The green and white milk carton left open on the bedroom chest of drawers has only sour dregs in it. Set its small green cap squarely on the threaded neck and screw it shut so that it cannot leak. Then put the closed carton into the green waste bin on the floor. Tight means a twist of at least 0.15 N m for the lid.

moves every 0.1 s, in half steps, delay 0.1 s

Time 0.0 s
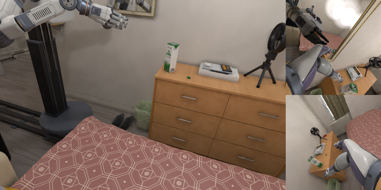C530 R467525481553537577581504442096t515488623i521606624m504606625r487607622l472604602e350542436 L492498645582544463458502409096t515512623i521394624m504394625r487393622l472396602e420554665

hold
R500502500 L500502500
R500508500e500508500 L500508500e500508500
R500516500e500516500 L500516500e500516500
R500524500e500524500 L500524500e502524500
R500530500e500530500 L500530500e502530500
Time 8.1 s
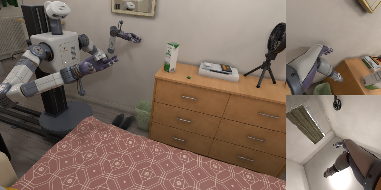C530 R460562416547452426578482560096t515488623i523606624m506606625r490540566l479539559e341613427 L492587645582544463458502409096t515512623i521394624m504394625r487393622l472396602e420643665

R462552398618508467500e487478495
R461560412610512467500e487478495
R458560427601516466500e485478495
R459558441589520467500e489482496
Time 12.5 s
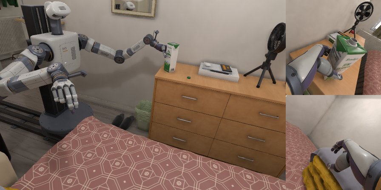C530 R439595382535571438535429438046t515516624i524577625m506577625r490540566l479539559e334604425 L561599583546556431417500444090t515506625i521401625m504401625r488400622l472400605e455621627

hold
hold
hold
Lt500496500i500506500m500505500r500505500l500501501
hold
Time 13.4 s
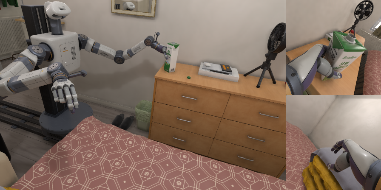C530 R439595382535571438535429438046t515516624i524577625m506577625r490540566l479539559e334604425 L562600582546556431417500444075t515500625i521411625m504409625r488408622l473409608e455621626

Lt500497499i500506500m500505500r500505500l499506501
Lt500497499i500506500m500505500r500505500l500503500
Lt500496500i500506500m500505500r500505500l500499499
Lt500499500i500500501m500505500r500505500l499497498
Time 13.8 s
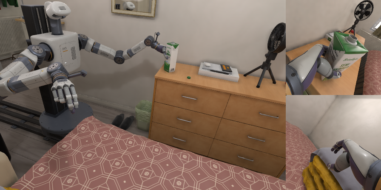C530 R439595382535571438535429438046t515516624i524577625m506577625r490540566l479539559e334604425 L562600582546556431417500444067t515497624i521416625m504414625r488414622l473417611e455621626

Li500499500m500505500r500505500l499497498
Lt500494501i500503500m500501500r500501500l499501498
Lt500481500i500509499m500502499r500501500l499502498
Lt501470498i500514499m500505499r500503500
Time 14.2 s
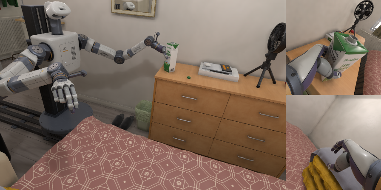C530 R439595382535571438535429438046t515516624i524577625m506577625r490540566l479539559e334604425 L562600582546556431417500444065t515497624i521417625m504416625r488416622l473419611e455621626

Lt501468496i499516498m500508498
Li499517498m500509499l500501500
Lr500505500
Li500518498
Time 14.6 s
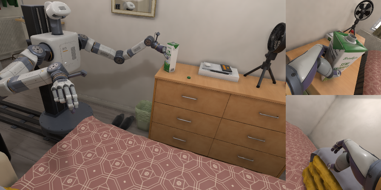C530 R439595382535571438535429438046t515516624i524577625m506577625r490540566l479539559e334604425 L562600582546556431417500444062t516494625i521417625m504416625r487416622l472420609e455621626

hold
L498496500
L493476497
L484454493500502500500
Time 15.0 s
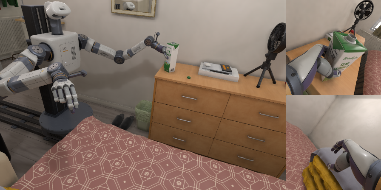C530 R439595382535571438535429438046t515516624i524577625m506577625r490540566l479539559e334604425 L562600582546556431417500444062t516494625i521417625m504416625r487416622l473421609e455621626

L463446481500510500500
L440454470500520500500
L418472460500528500500t499470496r501505499e490514522
L407486454500534500500
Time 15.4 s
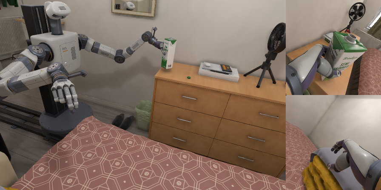C530 R439595382535571438535429438046t515516624i524577625m506577625r490540566l479539559e334604425 L553591577540556428413500451062t516494625i521417625m504416625r487416622l473421609e455620626

L398502450500536500500
L398512450500534500500
L397526448500530500500
L401536449500526502500
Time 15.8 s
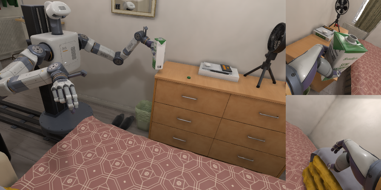C530 R439595382535571438535429438046t515516624i524577625m506577625r490540566l479539559e334604425 L533591567524556421404501472062t515494625i521417625m504416625r488416621l473421609e452626630

L404548451500520502500
L406556450500516500500
L408558452500514500500
L409558454500516500500
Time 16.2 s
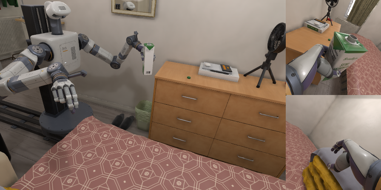C530 R439595382535571438535429438046t515516624i524577625m506577625r490540566l479539559e334604425 L513601557514556418401501484062t515494625i521417625m504416625r488416621l473421609e445636632

L409558454500516502500
L409558454500514502500
L408558452500514500500
L408558452500514500500e454544504
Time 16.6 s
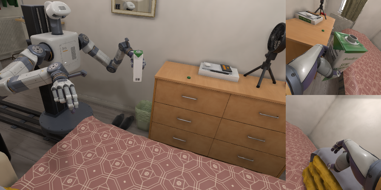C530 R439595382535571438535429438046t515516624i524577625m506577625r490540566l479539559e334604425 L492614547505556418400500495062t515494625i521417625m504416625r488416621l473421609e434649632

L406558452500514500500
L409556454500514500500
L409558454500514500500
L409560454500514502500
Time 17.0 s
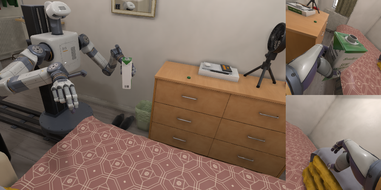C530 R439595382535571438535429438046t515516624i524577625m506577625r490540566l479539559e334604425 L476624538498556417400501503062t515494625i521417625m504416625r488416621l473421609e427656632

L408558452500514502500
L409556454500514500500
L413554455500512500500
L420550460500512500500
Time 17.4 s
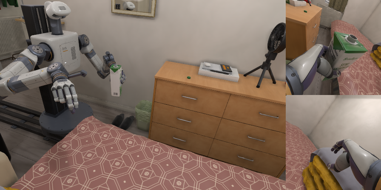C530 R439595382535571438535429438046t515516624i524577625m506577625r490540566l479539559e334604425 L455637528490556418401500513062t515494625i521417625m504416625r488416621l473421609e413665630

L440538468500510500500
L457528478
L478512490500504500500
hold
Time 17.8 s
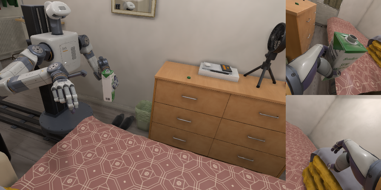C530 R439595382535571438535429438046t515516624i524577625m506577625r490540566l479539559e334604425 L446643523486556419401500517062t515494625i521417625m504416625r488416621l473421609e407668629

L500500500
hold
hold
B504500500
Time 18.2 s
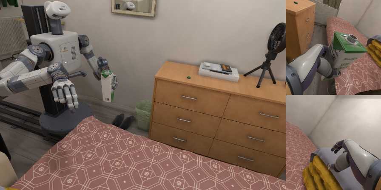C530 R439595382535571438535429438046t515516624i524577625m506577625r490540566l479539559e334604425 L446643523485557419402500518062t515494625i521417625m504416625r488416621l473421609e406668629

B517500500
B533500500
B545501500
B546501500
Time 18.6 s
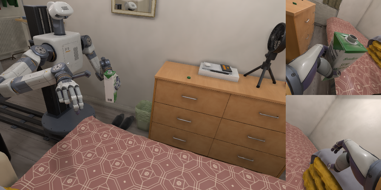C530 R447594379535571438535429438046t515516624i524577625m506577625r490540566l479539559e340604423 L454643520486556419402501518062t515494625i521417625m504416625r488416621l473421609e412668627

B537500500
B520500500
Lt502470496r500505500 B504500503
B498500510
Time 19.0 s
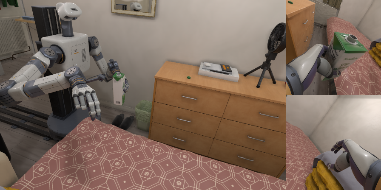C530 R460595374535571438535429438046t515516624i524577625m506577625r490540566l479539559e354604418 L466643516485557419402500518062t515494625i521417625m504416625r487416621l473421609e426668622

B498500519
B500500529
B500500539
B500500547
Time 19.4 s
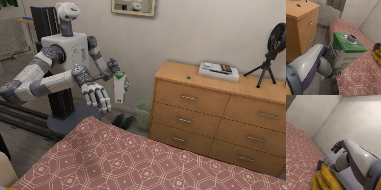C530 R471595381539571441539429441046t515516624i524577625m506577625r490540566l479539559e361604418 L468643523490557418401500512062t515494625i521417625m504416625r487416622l473421609e423668625

B500500555
B500500562
B500500568
B500500575
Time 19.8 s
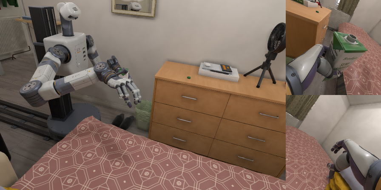C530 R503595405549571449549429449046t515516624i524577625m506577625r490540566l479539559e390604421 L473643544506557418400500493062t515494625i521417625m504416625r487416622l473421609e409668637

B500500579
B500500582
Lt500470496 B500500585
B500500585
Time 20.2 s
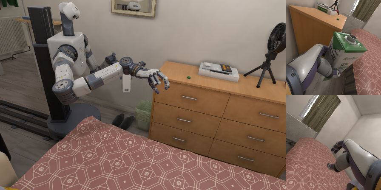C530 R531595438558571460559429460046t515516624i524577625m506577625r490540566l479539559e414604428 L474643567523556421404500473062t515494625i521417625m504416625r487416622l473421609e395668644

B500500585
B500500583
B500500583
B500500579
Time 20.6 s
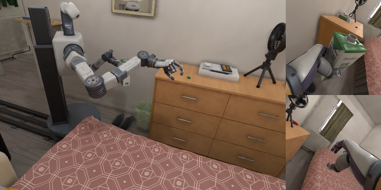C530 R556595483566571475566429476046t515516624i524577625m506577625r490540566l479539559e445604445 L469643595541556429413500450062t515494625i521417625m504416625r487416622l473421609e373668650

B500500574
B500500569
B500500563
B500500556
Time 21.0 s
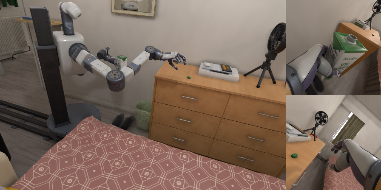C530 R568595526570571490570429490046t515516624i524577625m506577625r490540566l479539559e468604466 L460643617556556439426500433062t515494625i521417625m504416625r487416622l473421609e354668650

B500500548
B500500539
B500500531
B500500521
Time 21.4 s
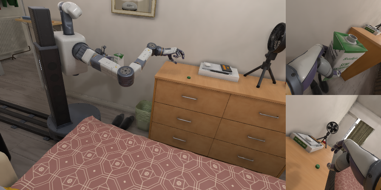C530 R571595554571571499571429499046t515516624i524577625m506577625r490540566l479539559e480604483 L452643630563556447435500424062t515494625i521417625m504416625r487416622l473421609e341668648

B500500511
hold
hold
hold
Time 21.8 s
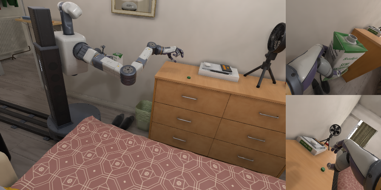C530 R571595560571571501571429502046t515516624i524577625m506577625r490540566l479539559e483604487 L450643632565556449438500422062t515494625i521417625m504416625r487416622l473421609e337668647

hold
hold
R509506495499500508500
R522512489500500518500
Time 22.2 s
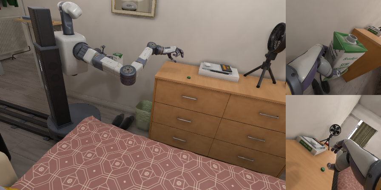C530 R571595559571571501571429502046t515516624i524577625m506577625r490540566l479539559e483604487 L450643632565556449438500422062t515494625i521417625m504416625r487416622l473421609e338668647

R534520482500500528500
R542524478498500535500
R546528474499500540500
R548528476501500541500
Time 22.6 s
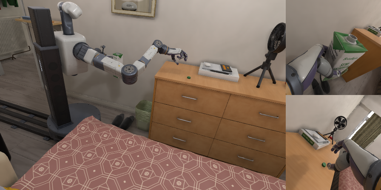C530 R578599556554584501584446502046t515516624i524577625m506577625r490540566l479539559e485604491 L450643632565557449438500422062t515494625i521417625m504416625r487416622l473421609e338668647

R549530474499500543500
R550530476498500541500
R550530476499500540500
R547532479500500537500
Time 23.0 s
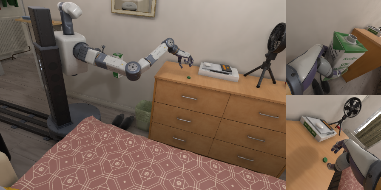C530 R587606551528596501596472502046t515516624i524577625m506577625r490540566l479539559e490602501 L450643632565557449438500422062t515494625i521417625m504416625r487416622l473421609e338668647

R542540485499500533500
R538548492498500528500
R531548497498500523500
R524538498499500517500
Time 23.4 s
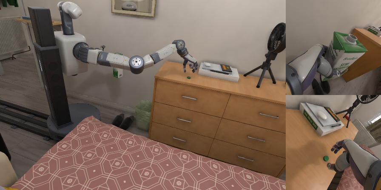C530 R594614548505600501600495503046t515516624i524577625m506577625r490540566l479539559e495597516 L450643632565557449438500422062t515494625i521417625m504416625r487416622l473421609e338668647

R513522500
hold
hold
hold
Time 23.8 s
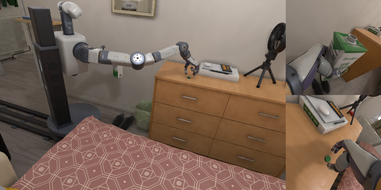C530 R596618548500600500600500503046t515516624i524577625m506577625r490540566l479539559e496593524 L450643632565556449438500422062t515494625i521417625m504416625r487416622l473421609e338668647

R502500499
R502502499t500501500
R500512500t500506499i500498500m500498499r500500499
R497522503t500503500i500497500m500498500
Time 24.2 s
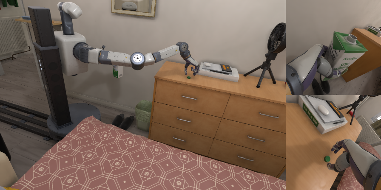C530 R596619548500600500600500503046t515517624i524577625m506577625r490540566l479539559e496593524 L450643632565556449438500422062t515494625i521417625m504416625r487416622l473421609e338668647

R497528500t500505500m500497500
R497528500t500499500i500500501m500501500
R500524500t500505500i500497500m500498500
R500520500t500498500i500499500m501500500
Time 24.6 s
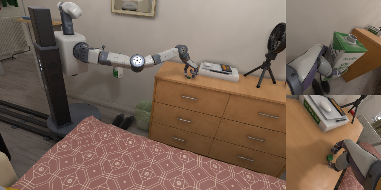C530 R596624548500600500600500503040t515520624i524575626m506575625r490540566l479539559e496597522 L450643632565557449438500422062t515494625i521417625m504416625r487416622l473421609e338668647

R500512500m500499500
hold
R500506500
Rt500502501i500495500m500495500
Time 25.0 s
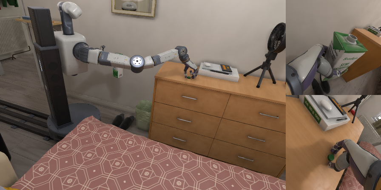C530 R596625548501600500600499503037t515521624i524574625m506574625r490540566l479539559e495598522 L449643632565556449438500422062t515494625i521417625m504416625r487416622l473421609e338668647

hold
Rt500503500i500495500
Rt500505500i500495500m500495500 Lt499471496i499517498m501509499r501505500
Rt500505500i500495500
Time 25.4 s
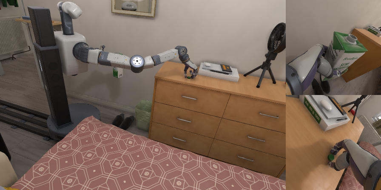C530 R595625549500600500600500503030t515523625i524568625m506568625r490540566l479539559e495598522 L449643632565556449438500422062t515494625i521417625m504416625r487416622l473421609e337668647

Rt500505500i500495500m500495500
Rt500507500i500494500m500495500
Rt500507499i500494500m500495500
Rt500505499i500496500m500495500
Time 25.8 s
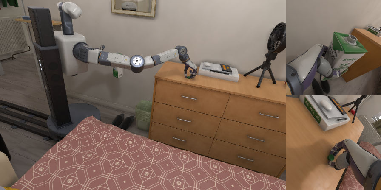C530 R595625549500600500600500503022t515525625i524562626m506562625r490540566l479539559e495598522 L449643632565556449438500422062t514494624i521418625m504416626r488416622l473421609e338668647

Ri500498499m500499500
Rt501510498i499496499m500498499 Lt502470496
Rt501516496i499494498m500496498r500500497l500500498
Rt502520495i498492497m500494497l501500497
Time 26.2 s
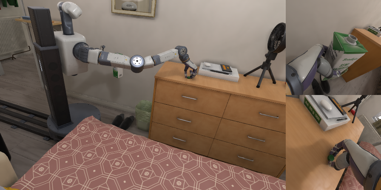C530 R595625549500600500600500503021t515525625i524561626m506561625r490540566l479539559e495598522 L449643632565556449438500422062t514494624i521418625m504416626r488416622l473421609e338668647

Rr500500497
Ri498491497r500500497l501501498
Rr500500497l501500498
Rl500500498
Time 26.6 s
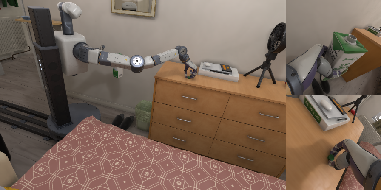C530 R595625549500600500600500503020t515526625i524561625m506561625r490540562l479540556e495598522 L449643632565556449438500422062t514494624i521418625m504416626r488416622l473421609e338668647

Rr500500497l500500498
R500496500 L510510497500504500500
R495476504r500501497l500501498 L525526489500514500500
R485454510500496500500 L544544481498524501500
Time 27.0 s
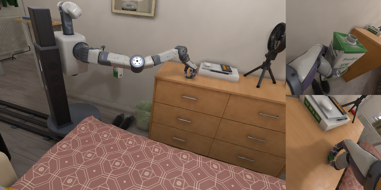C530 R595625549500600500600500503020t515527625i524561626m506561625r490540559l479540553e495598522 L451644632564556448436500423062t514494624i521418625m504416626r488416622l473421609e338668647

R469440519500488500500 L557556478498532501500
R449442530500474500500t502517495r500501499l500501499 L565562474500536500500
R425448545500456500500e490512448 L569568473500538500500t503470496
R404456557500438500500e488516442 L571568472500538500500
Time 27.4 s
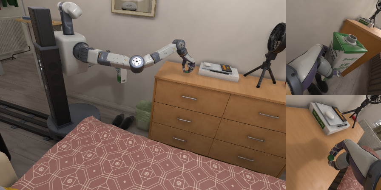C530 R588614553501600500599499515020t515527625i524562626m506561625r490541557l478541552e495597518 L461655626550557435421500439062t514494624i521418625m504416626r488416622l473421609e342665652

R394460563500426503500t502516496r499502499e486514452 L571568472498538501500
R394468563500420503500e493508470 L569568471497538500500
R401480560500416503500 L568568472497536500500
R407492554501414502500 L568566472500536500500
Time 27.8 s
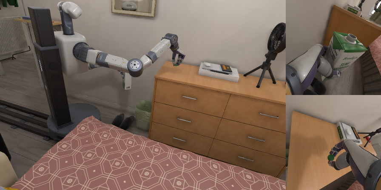C530 R568606565501600499580500560020t515527625i524562626m506561625r490543556l478542551e493600509 L475669620531556423408498462062t516494625i521418625m504417626r488416622l473421609e354660658

R415500551501412502500 L569564473500536500500
R419504550501410502500 L562558474500532500500
R421506548500410503500 L547546479500524500500t500470496
R421506548500412503500 L528526487500514500500
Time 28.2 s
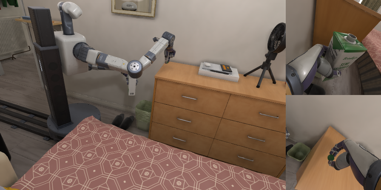C530 R549607576501600499525500597020t515527625i524562626m506561625r490543556l478542551e493603510 L487682614511555417401498486062t516494625i521418625m504417626r488416622l473421609e376654654

R421508548500412503500
R423510549501410502500 L503502500
R423516549501410502500e508494543
R423520549501410502500e509476532 L500500500
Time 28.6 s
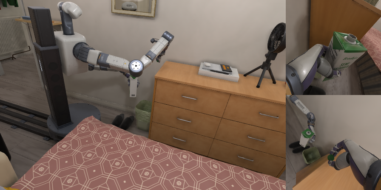C530 R536608584501600500473501596020t515527625i524562626m506561625r490543556l478542551e494604517 L489684614509555417401498488062t516494624i521418625m504417626r488416622l473421609e378653652

R425524545500412503500e508462525
R427528543500414503500e510460534
R429532544500414503500e507462539
R429536544500412503500e505462546
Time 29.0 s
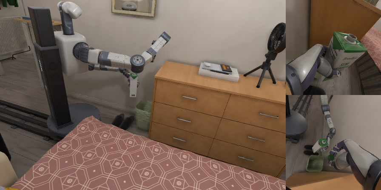C530 R521613593501600500423501564020t515527625i524562626m506561625r490543556l478542551e495598522 L489684613509555417401498488062t516494624i521418625m504417626r488416622l473421609e378653652

R429534544501412502500e504460551
R431536542500414500500e504460557
R431536542500414500500e497458562 Le501500502
R434538540498414501500e493452566
